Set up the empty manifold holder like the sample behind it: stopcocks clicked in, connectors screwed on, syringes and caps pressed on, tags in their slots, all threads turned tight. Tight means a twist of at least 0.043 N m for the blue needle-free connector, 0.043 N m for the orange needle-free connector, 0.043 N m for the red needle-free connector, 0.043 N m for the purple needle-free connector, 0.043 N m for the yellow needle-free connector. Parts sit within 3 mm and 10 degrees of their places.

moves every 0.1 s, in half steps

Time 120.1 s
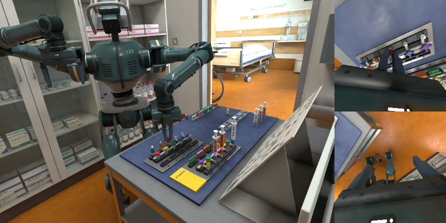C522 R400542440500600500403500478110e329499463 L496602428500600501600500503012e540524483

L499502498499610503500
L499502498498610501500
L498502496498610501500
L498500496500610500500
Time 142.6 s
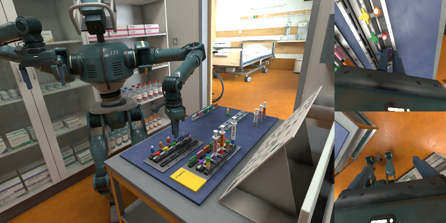C522 R381542440500600500403500478110e310499463 L503602436500600500480500598012e535526500

L500504500500612500500e501502502
L500504500500610500500
L502504499500610500500
L502504499500612500500e500500500
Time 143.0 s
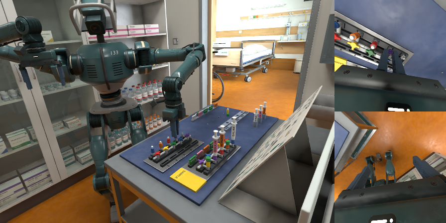C522 R381542440500600500403500478110e310499463 L503603436500600500556500583012e535526500

L502504499500612500500
L500502500500612500500
L500502500500612500500
L500502500500610500500
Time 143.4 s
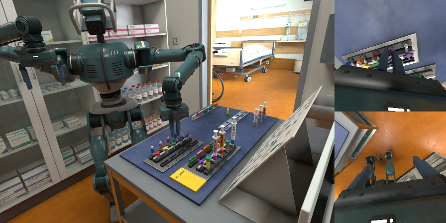C522 R381542440500600500403500478110e310499463 L503603436500600500599500516012e535527501

L499502498500610500500e501500502
L499502498501610502500
L499502498501610502500
L499502498500610500500e501502502
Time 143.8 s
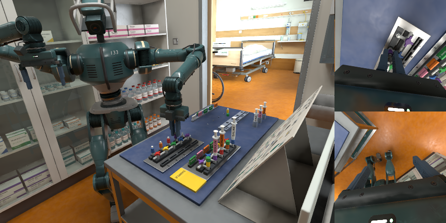C522 R381542440500600500403500478110e310499463 L503603436500600501580500440012e535527501

L499502498500612500500
L499502498500610500500
L499502498501610502500e501500502
L498502501501610502500
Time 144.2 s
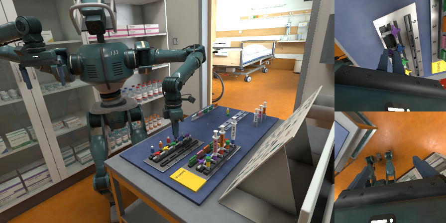C522 R381542440500600500403500478110e310499463 L503603436500600500512500401012e535528501

L498502501500610500500
L498500501500610500500
L498500501501610502500e501500502
L498500501501610502500
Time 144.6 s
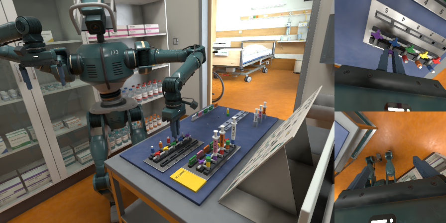C522 R381542440500600500403500478110e310498463 L503603436500600500436500423012e535528501

L498500501500610500500
L498500501500610500500e501500502
L498500501500608500500
L498500501500594500500
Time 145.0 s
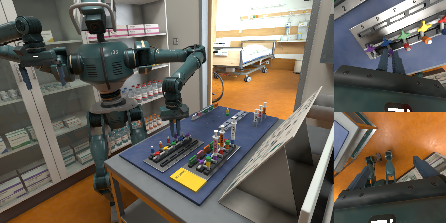C522 R381542440500600500403500478110e310498463 L503603436500600500402500482012e535528501

L500500500500576500500
L500500500501544502500
L501500502500516500500
hold
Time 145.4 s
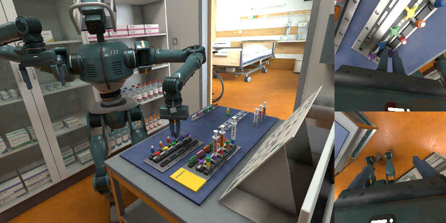C522 R381542440500600500403500478110e310498463 L503603436500600500404500528012e536529501

hold
L500500500502498499507
hold
L500500500500500500500
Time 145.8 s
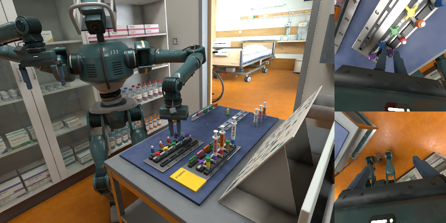C522 R381542440500600500403500478110e310498463 L503603436500600500404500527019e535529501

hold
L500500500500496500500
L500500500500472500500
L500500500500444500500e497492499
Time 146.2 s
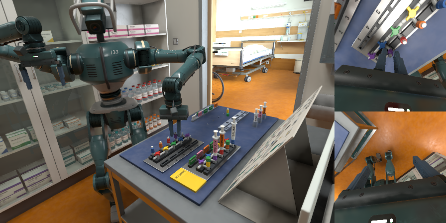C522 R381542440500600500403500478110e310498463 L503603436500600500402500519019e535529501

Re500506500 L500500500500418500500
L500498500500400500500
L499498498498394501500
L500502500500392500500
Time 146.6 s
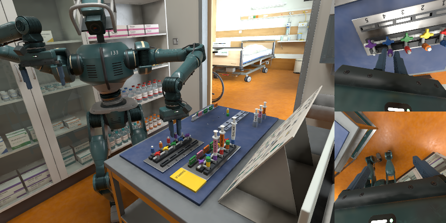C522 R381542440500600500403500478110e310499463 L503603436500600500412500453019e535527501

L500500500500392500500
L500500500500394500500
L500500500500394500500
L500500500500392500500
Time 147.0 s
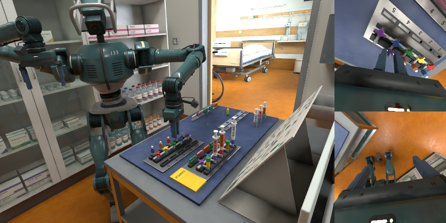C522 R381542440500600500403500478110e310499463 L503603436500600500470500405019e535527500

L500500500500392500500
L500500500500394500500
L500500500500394500500e501496502
L500500500500392500500
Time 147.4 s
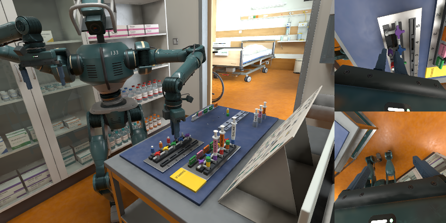C522 R381542440500600500403500478110e310499463 L503603436500600501546501411019e535528501

L500500500500392500500
L500500500500392500500
L500500500499392498500e501494502
L500500500499392498500
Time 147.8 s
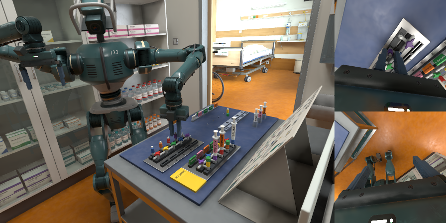C522 R381542440500600500403500478110e310498463 L503603436500600500596500471019e535527501

L500500500500394500500
L500500500500392500500e497496499
L500500500500392500500
L500498500500394500500
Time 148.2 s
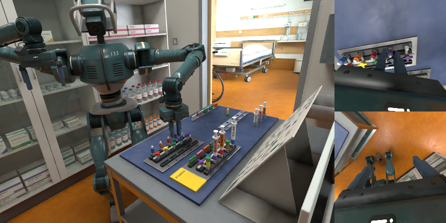C522 R381543440500600500403500478110e310500463 L503603436500600500592500538019e535527500

L500498500500408500500
L500502500500426500500
L500502500500458500500
L500500500
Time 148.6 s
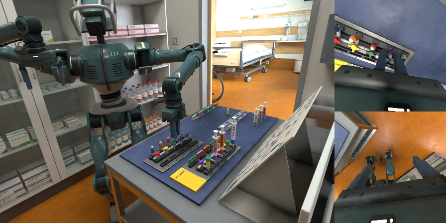C522 R381542440500600500403500478110e310500463 L503603436500600500552500585019e535527501

L500500500500498500500
L500500500500500500497
hold
hold
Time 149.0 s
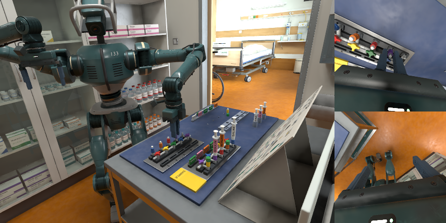C522 R381542440500600500403500478110e310500463 L503603436500600500551500586016e535527501

L500500500500500500497
hold
L500500500500500500497
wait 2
L500500500500504500500
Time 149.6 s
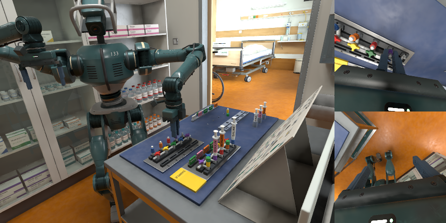C522 R381542440500600500403500478110e310500463 L503603436500600500551500586012e535527501

L500500500500528500500
L500500500500558500500e499494498
L500500500500584500500
L500500500500598500500
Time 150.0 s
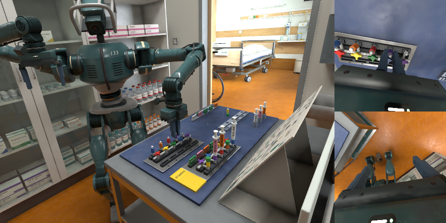C522 R381542440500600500403500478110e310499463 L503603436500600500579500561012e535526500

L500500500500606500500
L500500500500608500500
L500500500500608500500e499500498
L500500500500608500500
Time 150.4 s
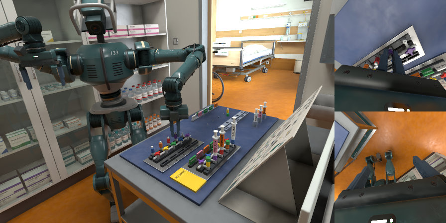C522 R381542440500600500403500478110e310499463 L503603436500600500599500488012e535527501

L500500500500606500500
L500500500500606500500
L500500500500608500500e501500502
L500500500500608500500
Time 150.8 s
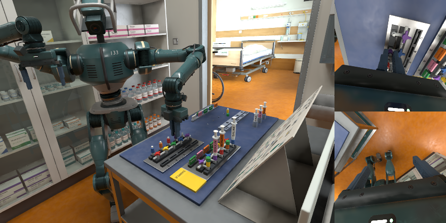C522 R381542440500600500403500478110e310499463 L503603436500600500562500421012e535528501

L500500500500608500500
L500500500500608500500
L500500500500606500500e501498502
L500500500500608500500
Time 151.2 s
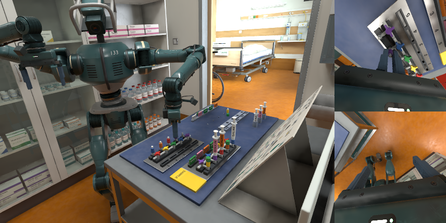C522 R381542440500600500403500478110e310499463 L503603436500600500488500401012e535528501

L500500500500608500500
L500500500500608500500
L500500500500608500500e501498502
L500500500500608500500
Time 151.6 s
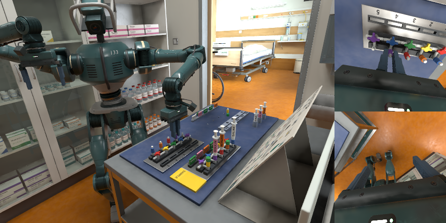C522 R381542440500600500403500478110e310499463 L503603436500600500428500431012e535528501

L500500500500608500500
L500500500500606500500
L500500500500592500500
L500500500500574500500e500498500
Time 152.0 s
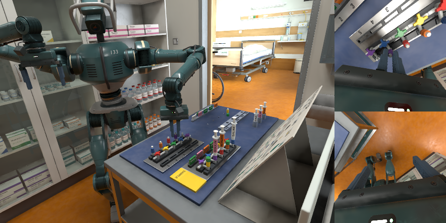C522 R381542440500600500403500478110e310498463 L503603436500600500400500501013e536529501

L500500500500544500500
hold
hold
hold
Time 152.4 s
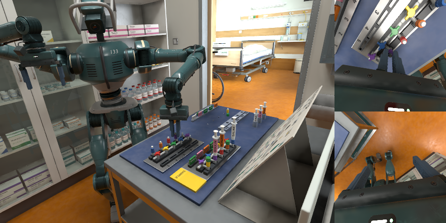C522 R381542440500600500403500478110e310498463 L503603436500600500404500527012e536529501

L500500500500500500508
hold
hold
hold
L500496500
